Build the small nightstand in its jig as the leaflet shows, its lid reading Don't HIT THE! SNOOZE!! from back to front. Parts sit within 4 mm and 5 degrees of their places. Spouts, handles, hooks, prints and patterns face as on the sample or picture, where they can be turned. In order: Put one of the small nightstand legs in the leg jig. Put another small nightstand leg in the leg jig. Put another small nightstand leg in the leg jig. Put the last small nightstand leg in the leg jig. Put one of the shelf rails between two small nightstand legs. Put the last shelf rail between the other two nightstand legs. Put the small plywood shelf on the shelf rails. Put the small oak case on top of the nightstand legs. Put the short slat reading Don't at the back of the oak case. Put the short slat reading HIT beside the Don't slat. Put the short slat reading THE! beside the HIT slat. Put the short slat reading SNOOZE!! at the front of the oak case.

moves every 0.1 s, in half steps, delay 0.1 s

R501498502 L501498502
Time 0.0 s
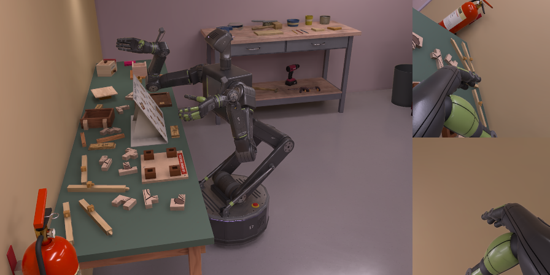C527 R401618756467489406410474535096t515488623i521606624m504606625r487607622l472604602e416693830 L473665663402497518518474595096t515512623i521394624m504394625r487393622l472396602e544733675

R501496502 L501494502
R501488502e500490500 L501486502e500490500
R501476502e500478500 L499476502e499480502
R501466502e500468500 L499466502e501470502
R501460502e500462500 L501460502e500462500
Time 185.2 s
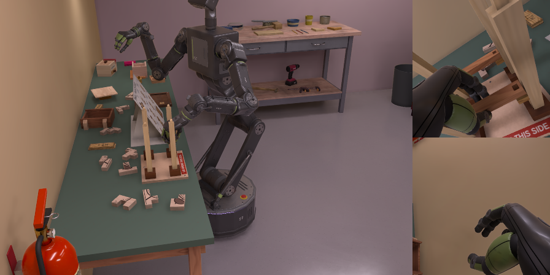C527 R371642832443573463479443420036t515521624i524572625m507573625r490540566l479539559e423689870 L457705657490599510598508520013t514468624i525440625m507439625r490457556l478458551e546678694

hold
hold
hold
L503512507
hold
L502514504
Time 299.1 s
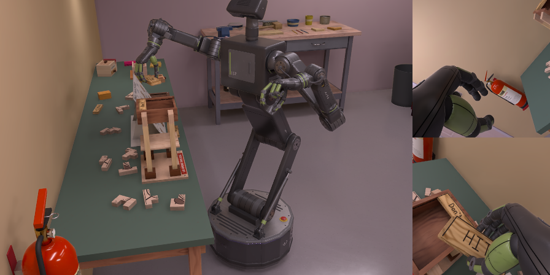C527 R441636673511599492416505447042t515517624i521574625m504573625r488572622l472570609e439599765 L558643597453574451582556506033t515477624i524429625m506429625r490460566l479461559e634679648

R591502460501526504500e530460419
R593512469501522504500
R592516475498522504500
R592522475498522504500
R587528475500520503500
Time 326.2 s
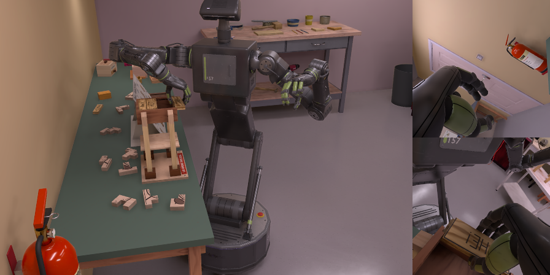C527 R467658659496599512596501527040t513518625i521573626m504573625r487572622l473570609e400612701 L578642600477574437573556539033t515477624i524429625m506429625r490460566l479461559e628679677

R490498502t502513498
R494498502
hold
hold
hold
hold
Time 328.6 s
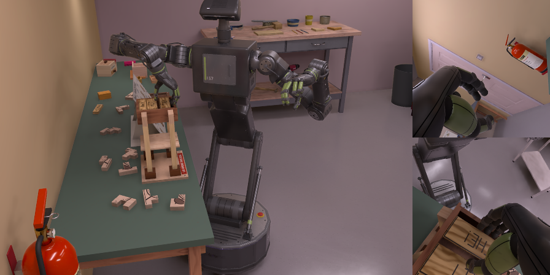C527 R451655656468595508593529523052t515514625i521580626m504580625r487580622l473582610e401606704 L578642600477574437573556539033t515477624i524429625m506429625r490460566l479461559e628679677

R487498500
R496498501
Ri500499499
hold
R501496504i500499499
R513482506499498503500e509482497
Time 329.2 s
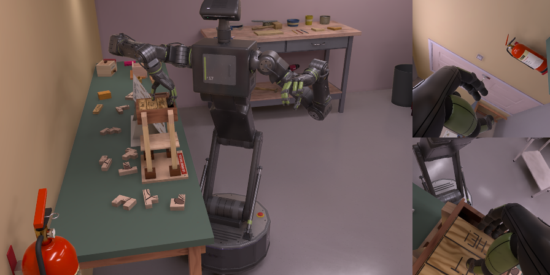C527 R449654656468594508593529523051t515514625i521580625m504580626r487580622l473582610e400606704 L578642600477574437573556539033t515477624i524429625m506429625r490460566l479461559e628679677

R524466508e516472492
R528446507e516472492
R524432506e517470494
R517436505e518470496
R510450505
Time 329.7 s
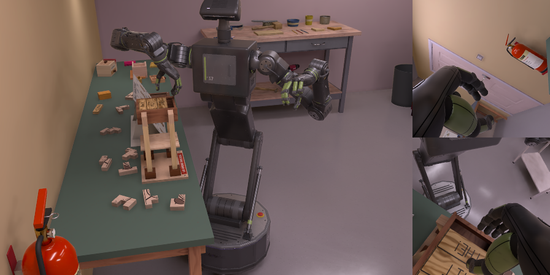C527 R456640657467594507592531524051t515514625i521580625m504580626r487580622l473582610e405598703 L578642600477574437573556539033t515477624i524429625m506429625r490460566l479461559e628679677

R504472505
hold
hold
hold
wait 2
B496499496
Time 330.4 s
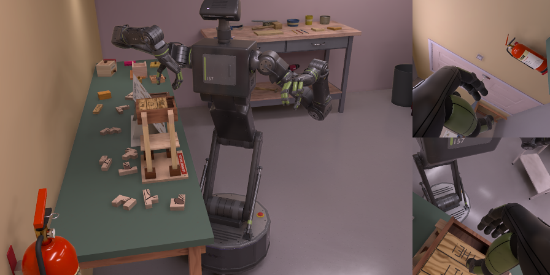C527 R457637657467594507592530524051t515514625i521580625m504580626r487580622l473582610e406596703 L578642600477574437573556539033t515477624i524429625m506429625r490460566l479461559e628679677

R499498503 B486497486
B472494472
B459492458
B449490448
B444490444
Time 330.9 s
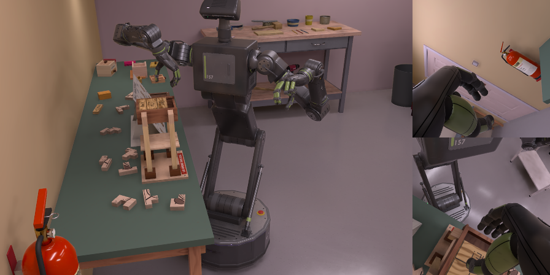C527 R453637672468594510594530517051t515514625i521580625m504580626r487580622l473582610e405596723 L570643606472574439576556533033t515477624i524429625m506429625r490460566l479461559e625679680

B444490444
B449491448
B458492456
B469494468
B484497483
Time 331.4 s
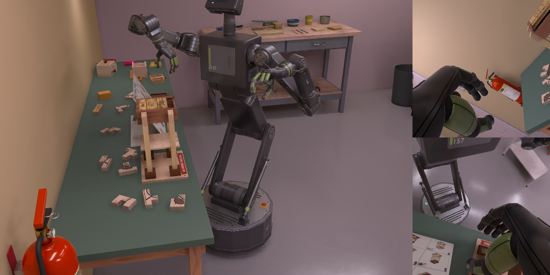C527 R449637718470594516595530497051t515514625i521580625m504580626r487580622l473582610e413597774 L551642629460573445581556517033t515477624i524429625m506429625r490460566l479461559e620679689

B495496491
B497486485
B491472468
B485459452
B482450442
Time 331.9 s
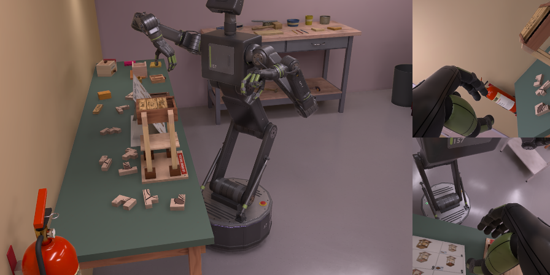C527 R445637729471594520595531490051t515514625i521580625m504580626r487580622l473582610e412597793 L539644633456574450582557511033t515477624i524429625m506429625r490460566l479461559e611679691

B480447439
B480448440
B483455448
B488466460
B493479474
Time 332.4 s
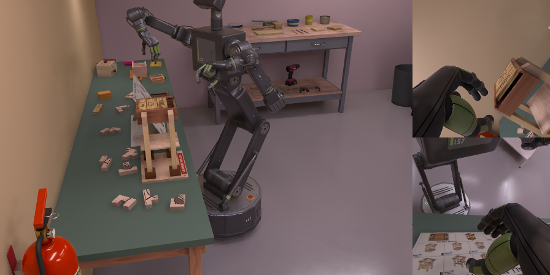C527 R421637783477594524590530468051t515514625i521580625m504580626r487580622l473582610e406596851 L491642668445574460582556491033t515477624i524429625m506429625r490460566l479461559e574679704

hold
hold
hold
hold
hold
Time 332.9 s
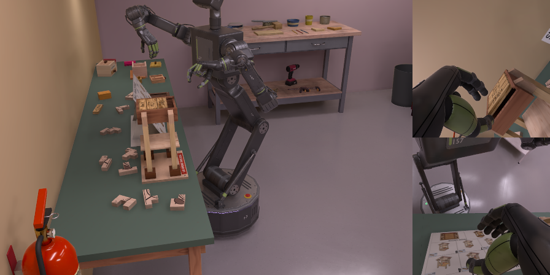C527 R421637787477594525589531466051t515514625i521580625m504580626r487580622l473582610e406596854 L486643670444574462582556489033t515477624i524429625m506429625r490460566l479461559e572679705

hold
hold
hold
hold
hold
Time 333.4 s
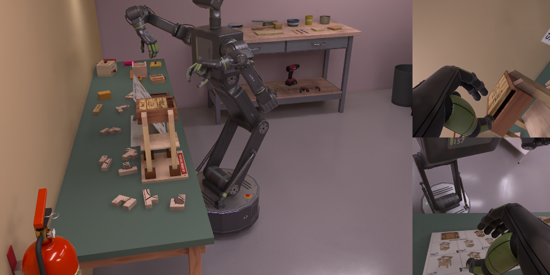C527 R420637788478594525589530465051t515514625i521580625m504580626r487580622l473582610e406596855 L486642671444574462582556489033t515477624i524429625m506429625r490460566l479461559e571679705

R491504510497508501500t500497500i500503501m500503500r500503500l500503499
R477512520496516502500
R464518529493522503500i500502500
R456522533493528503500l500501500
R450526534492532502500
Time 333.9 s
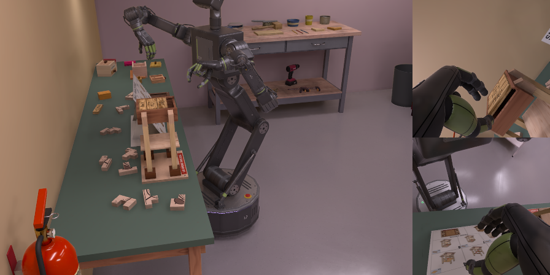C527 R416640791479595525584531456056t514511625i521582626m504583625r487583622l473585609e405599860 L486642671444574462582556489033t515477624i524429625m506429625r490460566l479461559e571679705

R448528535491534503500e505522557
R447528536492536504500e509522559
R448526537492534504500e509526554
R449528536492534504500e511526551
R450526534492534504500e512524547
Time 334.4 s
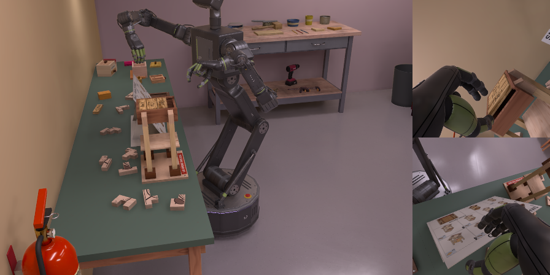C527 R401648800484596524565528429057t514511625i521582625m504583625r487583622l472586609e407606876 L486642671444574462582556489033t515477624i524429625m506429625r490460566l479461559e571679705

R453522531492534504500e513522542
R453520526492536504500e511520534
R456518526492536504500e512518532
R458518523495536504500
R459516521495536504500
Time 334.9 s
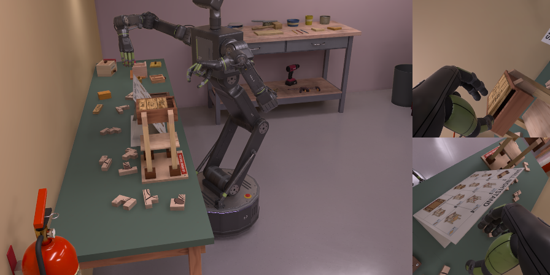C527 R388654807488597521536524410057t514511625i521582625m504583625r487583622l472586609e410612887 L486642671444574462582556489033t515477624i524429625m506429625r490460566l479461559e571679705

R461514519495534504500
R463512519495534504500
R464512517495536504500
R464512517495536504500
R466512515495536504500
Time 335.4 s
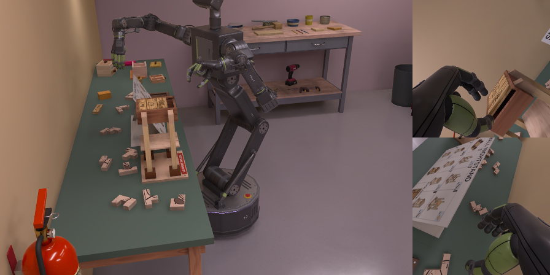C527 R377659812492598520503520402057t514511625i521582625m504583625r487583622l472586609e412616892 L486642671444574462582556489033t515477624i524429625m506429625r490460566l479461559e571679705

R466512515495536504500
R466510515496534502500
R466510515496534502500e506496506
R464512514497536505500e506496506
R464512514497536505500
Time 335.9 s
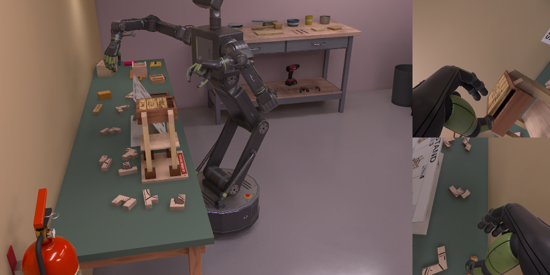C527 R366663816497598518466516407057t514511625i521582625m504583625r487583622l472586609e414617895 L486642671444574462582556489033t515477624i524429625m506429625r490460566l479461559e571679704

R464514517496536502500
R463516519495536504500
R462520518495536504500
R462524518494534501500
R462526518493534503500
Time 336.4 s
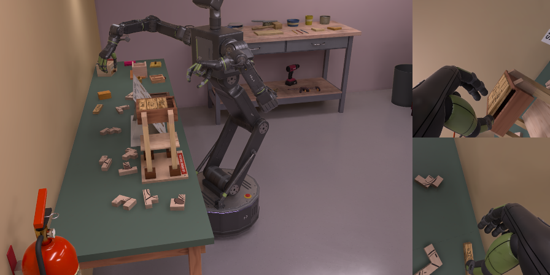C527 R355668821500599514436511424057t514511625i521582625m504583625r487583622l472586609e414619895 L486642671444574462582556489033t515477624i524429625m506429625r490460566l479461559e571679704

R461534519493536503500
R455542523492536502500
R453554524492534502500
R450564527489534502500
R448570527489534502500e488514485
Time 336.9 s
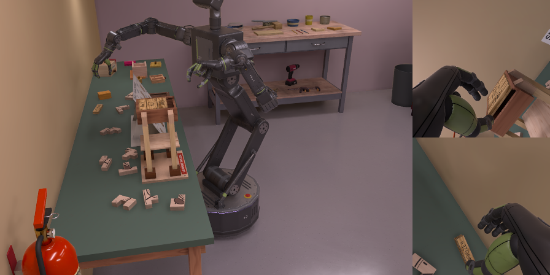C527 R343681826502600506415505448057t514511625i521582625m504583625r487583622l472586609e412622893 L486642671444574462582556489033t515477624i524429625m506429625r490460566l479461559e571679704

R447572529489534502500e484510477
R448572527489534502500
R448574530487534501500
R450578527489534502500
R455582523490530500500
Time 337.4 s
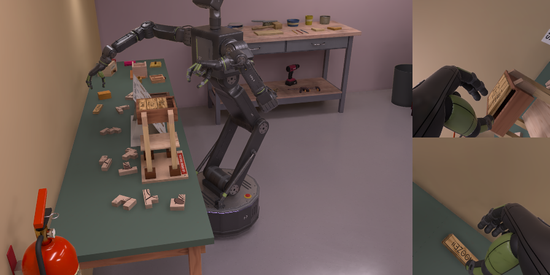C527 R329700832502600495403501475057t514511625i521582625m504583625r487583622l472586609e408626887 L486642671444574462582556489033t515477624i524429625m506429625r490460566l479461559e571679704

R469582518493522500500
R483576510496512502500
R492562504
R499546502
R502522501
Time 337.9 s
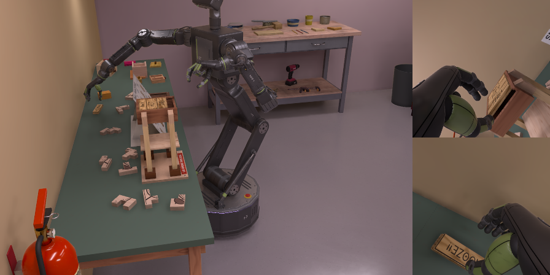C527 R321721836501599489400500491057t514511625i521582625m504583625r487583622l472586609e404637878 L486642671444574462582556489033t515477624i524429625m506429625r490460566l479461559e571679705

hold
R503498499500502500500
R503498499e497494493
hold
hold
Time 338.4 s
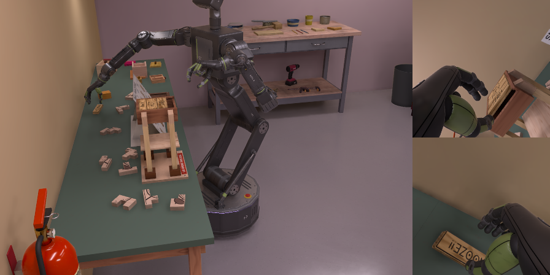C527 R322725836500599489400500492057t514511625i521582625m504583625r487583622l472586609e403638876 L486642671444574462582556489033t515477624i524429625m506429625r490460566l479461559e571679705

R509512501
R516528501502498501500
R516538501
R510538499r500497500l500497500
R504530501499500502500t501504499i500497500m500498499
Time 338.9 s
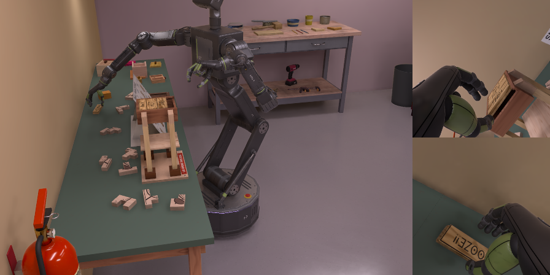C527 R324731836500600490400499491057t514511625i521582625m504583625r487583622l472585609e403641875 L486642671444574462582556489033t515477624i524429625m506429625r490460566l479461559e571679705

R503520499t501503500m500497500
R502508501t501504500m500498500
R502500501t500499500m500501500
Rt500499500m500499500
Rt500504500i500495500m500495500r500495500l500494500
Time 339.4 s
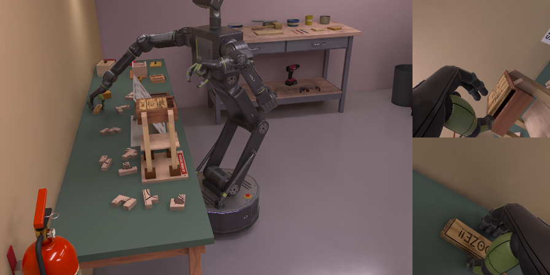C527 R324735836500599490400499491052t515514624i521580625m504581625r487581622l472582609e403643874 L486642671444574462582556489033t515477624i524429625m506429625r490460566l479461559e571679705

Rm500495500
Ri500495500m500495500r500495500l500494500
Rt500504500i500495500m500495500r500494500l500494500
Rt500504500i500495500m500495500l500494500
Rt500504500i500495500m500495500r500494500l500495500
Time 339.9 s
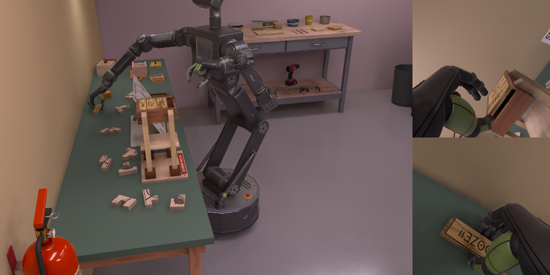C527 R324735836500599490400499491038t515520625i521572625m504574625r487573622l472573609e403643874 L486642671444574462582556489033t515477624i524429625m506429625r490460566l479461559e571679705

Rt500505500i500495500m500495500r500494500l500495500
Rt499500500i500501500m500495500r500494500l500495500
Ri500501500m500495500r500494500l500495500
Rt500506499i500497500m500501500r500499499l500498500
Rt500512498i500494499m500501500r500498499
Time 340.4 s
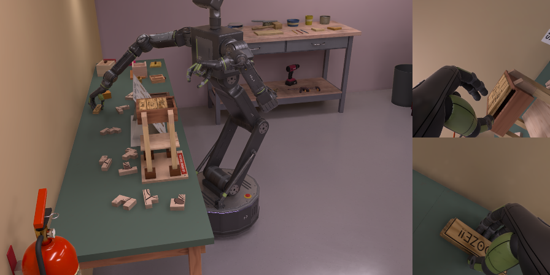C527 R324735836500599490400499491035t515519625i521571626m504567625r487565622l472565609e403643874 L486642671444574462582556489033t515477624i524429625m506429625r490460566l479461559e571679705

Rt501516497i500493499m500500499
Rm500498499r501498500
Ri500493498
Rt500513497
Rr500497499
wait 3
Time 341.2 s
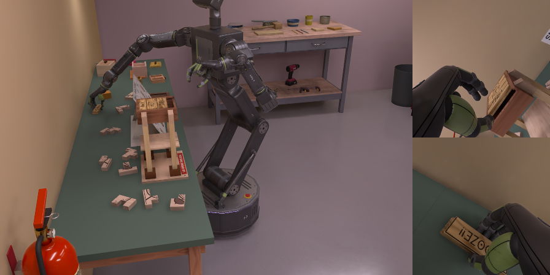C527 R324735836500599490400499491032t516522624i521570625m504569625r487567622l472565609e403643874 L486642671444574462582556489033t515477624i524429625m506429625r490460566l479461559e571679705

hold
R503498499
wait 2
R503476499
R503452499
R503428499498498499500
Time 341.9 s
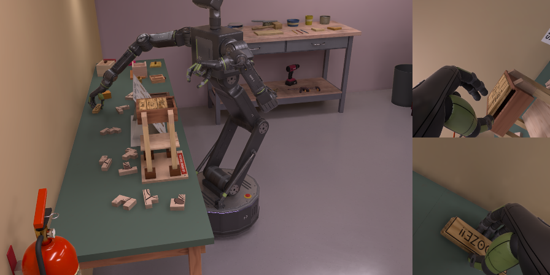C527 R324732835500599490400499491032t516522624i521570625m504569625r487567622l472565609e403642875 L486642671444574462582556489033t515477624i524429625m506429625r490460566l479461559e571679705

R507414497499494497500
R516404494501488498500
R526398486501480498500
R534402482501472498500
R539406478501466498500e523468537
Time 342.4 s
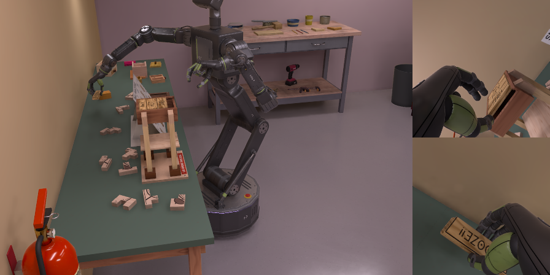C527 R329706833502600491403500477032t516522624i521570625m504569625r487567622l472565609e408630888 L486642671444574462582556489033t515477624i524429625m506429625r490460566l479461559e571679705

R542408477501462498500t499513498e523474535
R542410477501462498500e520478528
R543410479501462498500
R543412479502464497500
R542412477502464497500
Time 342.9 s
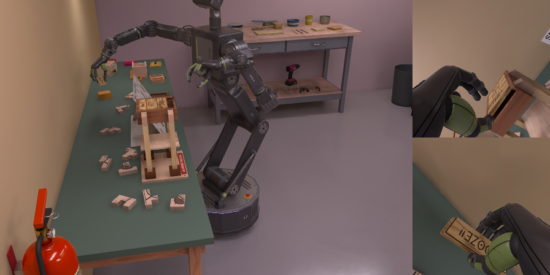C527 R340681827506600494417502445033t515522625i521570625m504569625r487567622l472565609e413624895 L486642671444574462582556489033t515477624i524429625m506429625r490460566l479461559e571679705

R542410477501464498500
R542410477501464498500
R542412477501462498500
R541418479501466498500e495476489
R537424481501470498500e495472487
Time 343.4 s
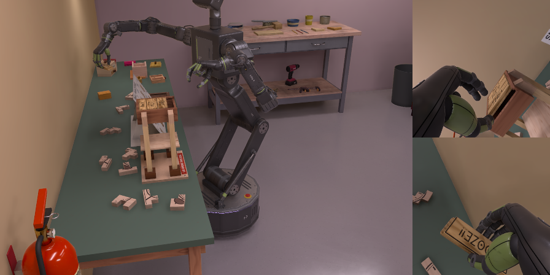C527 R351658821509600498440504420033t515522625i521570625m504569625r487567622l472565609e414620895 L486642671444574462582556489033t515477624i524429625m506429625r490460566l479461559e571679705

R530438484501474498500
R521456490501482498500
R512476496
R506492499500498500500
hold
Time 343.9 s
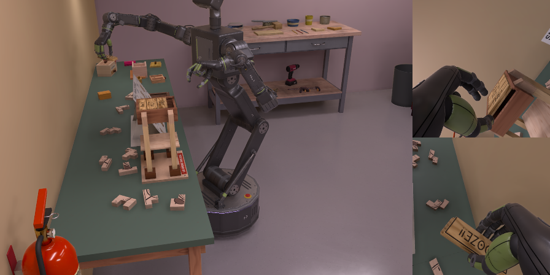C527 R356648819510600500452505413033t515522625i521570625m504569625r487567622l472565609e413616893 L486642671444574462582556489033t515477624i524429625m506429625r490460566l479461559e571679705

R502498501
hold
B504504504
B510512512
B517522522
B524531530
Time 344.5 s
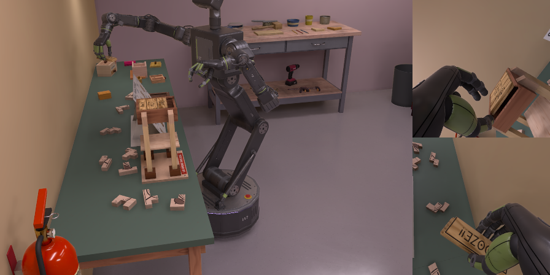C527 R355648812510600500453504412033t515522625i521570625m504569625r487567622l472565609e411616889 L489641668445573460582556490033t515477624i524429625m506429625r490460566l479461559e573679703

B530538536
B534544541
B537548546
B539551549
B540552550
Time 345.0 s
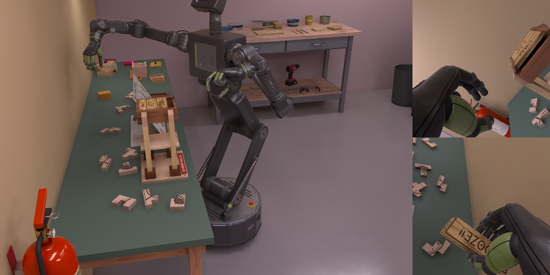C527 R357648750510600502470505405033t515522625i521570625m504569625r487567622l472565609e398616834 L513642631453574452583556505033t515477624i524429625m506429625r490460566l479461559e591679680

B539551549
B537548547
B534545544
B530539538
B525533532
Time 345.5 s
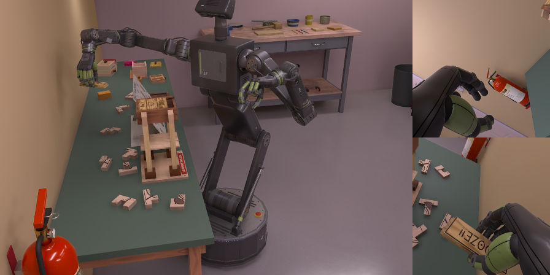C527 R369648690509600504486505401033t515522625i521570625m504569625r487567622l472565609e395616781 L544643600461574445580556519033t515477624i524429625m506429625r490460566l479461559e611679663

B520525524
B513516516
B506506507
hold
hold
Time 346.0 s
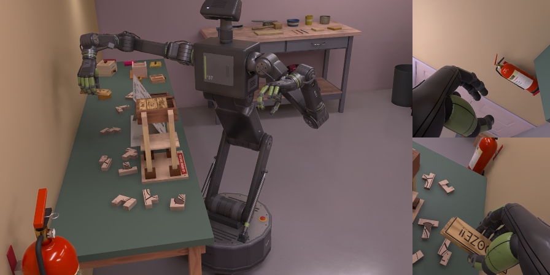C527 R375648673509600504492505400033t515522625i521570625m504569625r487567622l472565609e396617765 L554642592464574443579556523033t515477624i524429625m506429625r490460566l479461559e618679658

hold
hold
hold
hold
hold
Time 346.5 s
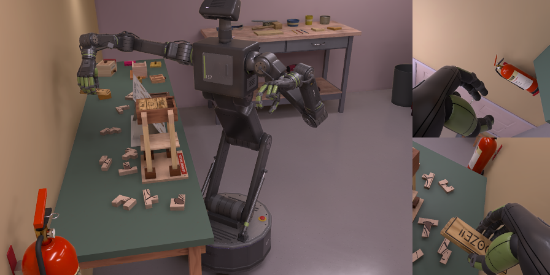C527 R374648673509600504492505400033t515522625i521570625m504569625r487567622l472565609e396616765 L554643592465574443579556523033t515477624i524429625m506429625r490460566l479461559e618679658

hold
hold
R516496499500492500500
R533492496500484500500
R546490495499478498500
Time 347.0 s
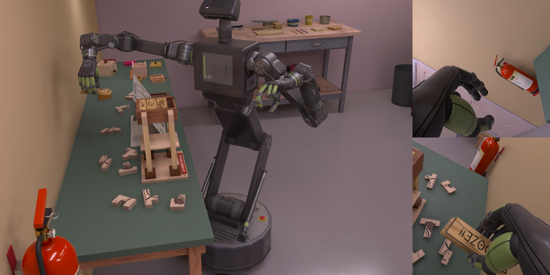C527 R377648673509600504496505400033t515522625i521570625m504569625r487567622l472565609e396616765 L554642592465574442579556523033t515477624i524429625m506429625r490460566l479461559e618679658

R556488496499472498500
R565488495497468499500
R569486493497466499500
R570486492498464497500
R570486492498464497500
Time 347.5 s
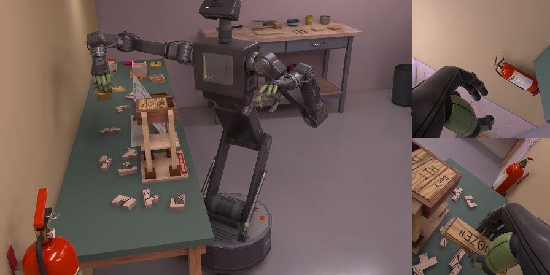C527 R395645671509599506528503404033t515522625i521570625m504569625r487567622l472565609e395616762 L554642592465574442579556523033t515477624i524429625m506429625r490460566l479461559e618679658

R570486492499464498500e500488481
R571486493499464498500e501486478
R571486493499466498500e500490477
R570486495498466497500e499492472
R570488495498464497500e500492469
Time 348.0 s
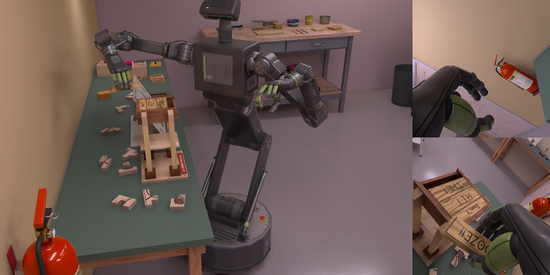C527 R412642669508599507555502417033t515522625i521570625m504569625r487567622l472565609e395614758 L554642592464574442579556523033t515477624i524429625m506429625r490460566l479461559e618679658

R569488493499464498500e502490468
R570488492499466498500
R570488492499466498500
R569490493499464498500
R569492493499464498500
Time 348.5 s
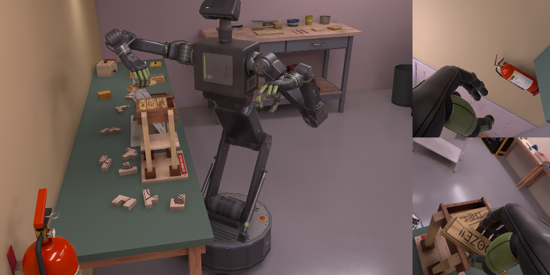C527 R433639666507599509582500443033t515522625i521570625m504569625r487567622l472565609e396611745 L554642592464574442579556523033t515477624i524429625m506429625r490460566l479461559e618679658

R569496493499464498500
R567498494497466499500e511488453
R567500494497466499500e513488452
R567502494500464500500e516490446
R565504495500464500500
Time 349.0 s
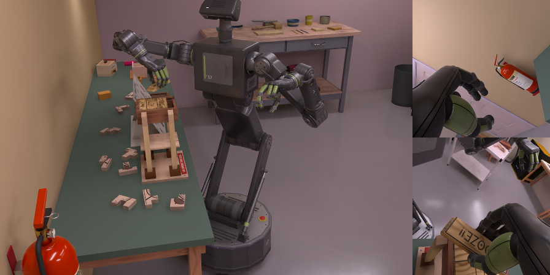C527 R450639664505599510595499470033t515522625i521570625m504569625r487567622l472565609e398609734 L554642592465574442579556523033t515477624i524429625m506429625r490460566l479461559e618679658

R564506493500466500500
R565506495500466500500
R565506495500464500500
R564510493500464500500e532498438
R557518493500466500500e534498441
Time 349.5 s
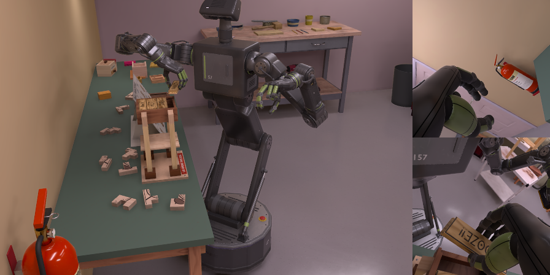C527 R468642662501599511600499504033t515522625i521570625m504569625r487567622l472565609e405608717 L554642592465574442579556523033t515477624i524429625m506429625r490460566l479461559e618679658

R538532493499472498500
R517544494499478498500
R496546498
R484540501498498501500
R487522501
